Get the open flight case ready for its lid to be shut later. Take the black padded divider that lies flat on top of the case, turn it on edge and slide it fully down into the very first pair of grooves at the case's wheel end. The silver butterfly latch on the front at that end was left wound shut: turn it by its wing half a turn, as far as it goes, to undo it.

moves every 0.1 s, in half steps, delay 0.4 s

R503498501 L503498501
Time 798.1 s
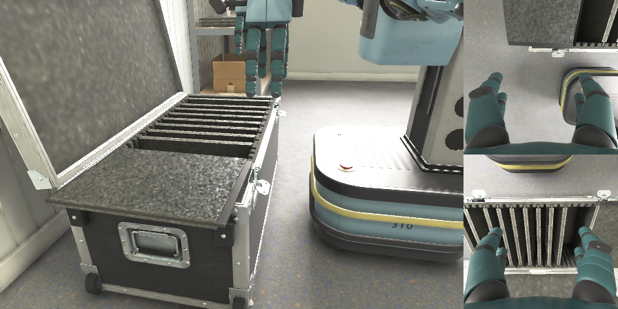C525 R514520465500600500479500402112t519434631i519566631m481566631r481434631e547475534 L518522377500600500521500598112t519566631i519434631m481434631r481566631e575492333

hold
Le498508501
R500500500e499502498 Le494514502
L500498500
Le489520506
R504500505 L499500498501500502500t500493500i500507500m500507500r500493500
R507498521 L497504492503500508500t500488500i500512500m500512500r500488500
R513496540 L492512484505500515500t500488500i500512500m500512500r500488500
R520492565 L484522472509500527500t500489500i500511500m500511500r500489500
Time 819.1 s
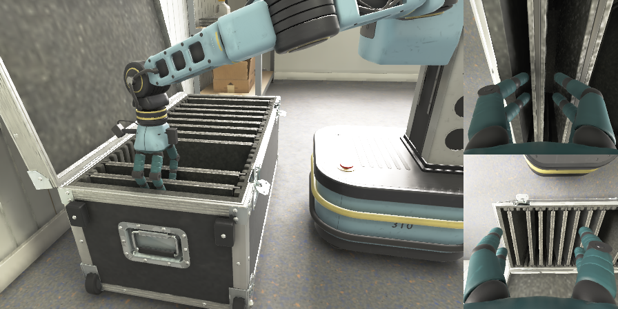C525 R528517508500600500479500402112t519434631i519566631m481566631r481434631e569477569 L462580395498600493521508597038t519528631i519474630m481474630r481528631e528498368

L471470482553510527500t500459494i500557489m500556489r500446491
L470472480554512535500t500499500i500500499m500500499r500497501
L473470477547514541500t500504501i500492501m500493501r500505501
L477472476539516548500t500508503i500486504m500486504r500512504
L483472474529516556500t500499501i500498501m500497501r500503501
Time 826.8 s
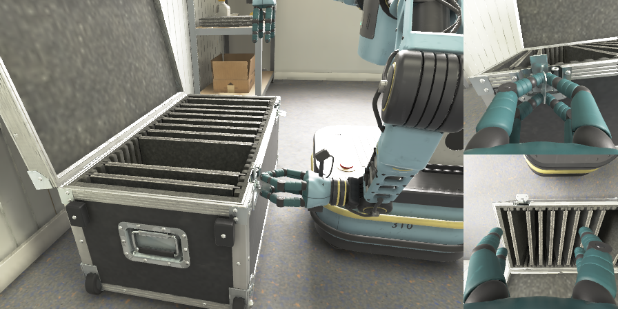C525 R527517507500600500479500402112t519434631i519566631m481566631r481434631e569477569 L520584396402500521521492597000t519511629i519499629m481498629r481510630e564520344

L501494502613502477500e497496499
L501494502597502480500
L499494503581502484500
L498494501565502487500
L498494501554502491500
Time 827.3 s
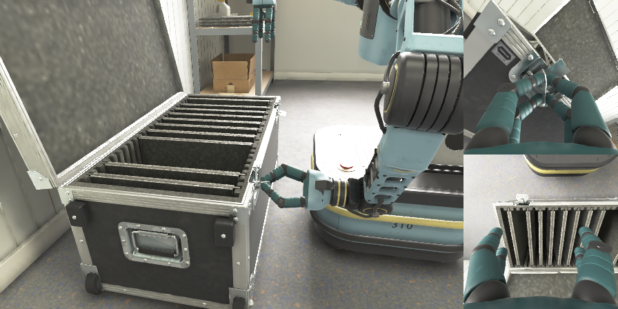C525 R527517507500600500479500402112t519434631i519566631m481566631r481434631e569477569 L520585396402500521512418556000t519511629i519499629m481498629r481510630e565521344

L498494501544502492500
L496494501538502494500
L496494501534500495500
L500498500494500502500i500534470m500539467r500466473
Li500532472r500467474
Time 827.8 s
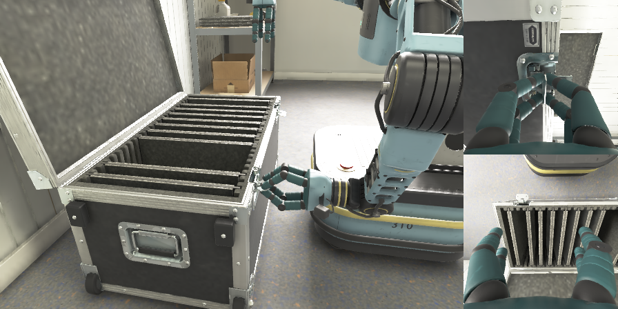C525 R527516507500600500479500402112t519434631i519566631m481566631r481434631e569477569 L521585396402501521499400499000t519511629i519499629m481498629r481510630e565521344

hold
hold
Li500533471r500465472
Lt500480490i500525481m500529479r500473482
Lt500494497i500508495m500509495r500491496
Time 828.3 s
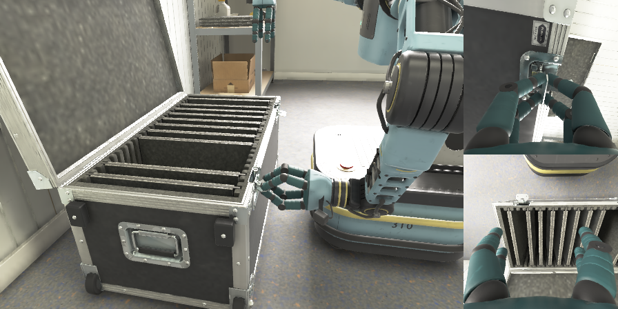C525 R527517507500600500479500402112t519434631i519566631m481566631r481434631e569477569 L521585396402501522497401489000t518512630i519500629m481496630r481508630e565520344

Lt500501500i500499500m500499500r500501500
Lt500503500i500497500m500497500r500503500
L500498500t500505500i500494500m500494500r500506500
Lt500508500i500484500m500487500r500508500
Lt500506501i500482501m500486501r500507501
Lt500501501i500488501m500491501
L503500501i500495501m500497501
hold
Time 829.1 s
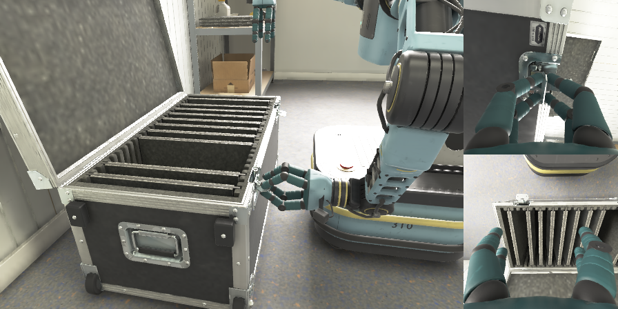C525 R527517507500600500479500402112t519434631i519566631m481566631r481434631e569477569 L521585396402501522497400490004t518516630i519496629m481492630r481512630e565520344

L506498500
L518498496
L534498493
L553500489
L569500485
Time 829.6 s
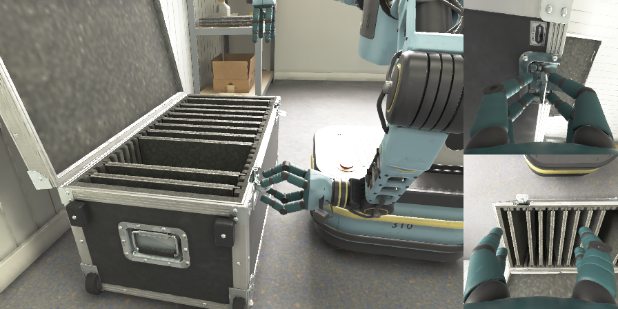C525 R527517507500600500479500402112t519434631i519566631m481566631r481434631e569477569 L521585396402501522497400490023t518519631i519480631m481481631r481519631e565520344

L577500485
L575498485
L561498488
L546498491e505508503
hold
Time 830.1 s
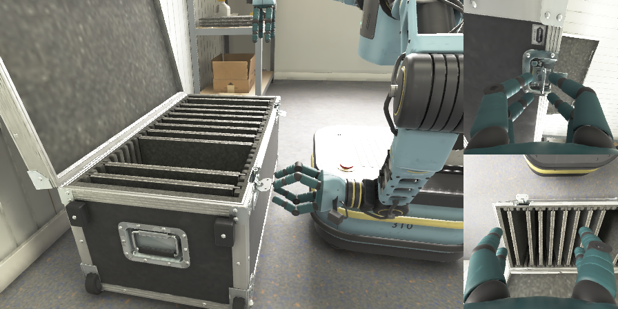C525 R527517507500600500479500402112t519434631i519566631m481566631r481434631e569477569 L531585394402501522497400491022t518519631i519480631m481481631r481519631e568521343

L510500499
hold
hold
hold
hold
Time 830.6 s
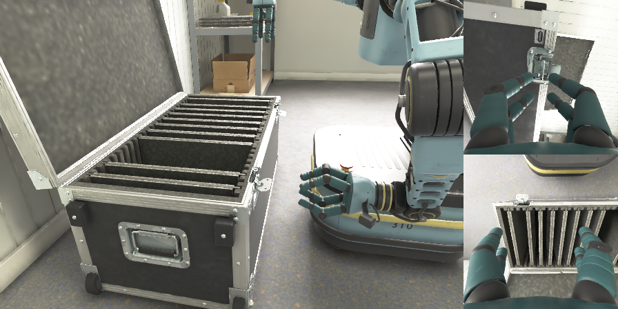C525 R527517507500600500479500402112t519434631i519566631m481566631r481434631e569477569 L541585392402501522497400490022t518519631i519480631m481481631r481519631e570522343

hold
L500500500
hold
hold
hold
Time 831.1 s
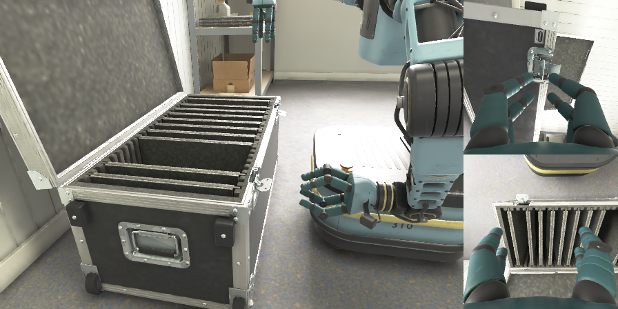C525 R527517507500600500479500402112t519434631i519566631m481566631r481434631e569477569 L542585392402501522497400490022t518519631i519480631m481481631r481519631e570523343

hold
hold
hold
